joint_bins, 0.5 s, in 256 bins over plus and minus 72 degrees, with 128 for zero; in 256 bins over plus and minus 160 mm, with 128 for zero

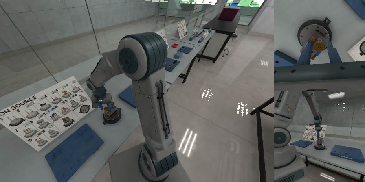R joints -3 18 25 119 -11 45 -128, 442 171 144, 1 0 -100, 30 96 0, 36. Torso joints 536. Base. Camera -1 120 699, 65 -26 -71, -37 -93 0

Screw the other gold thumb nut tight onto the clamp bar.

138 130 140 128 122 128 77 84 128 128 128 128
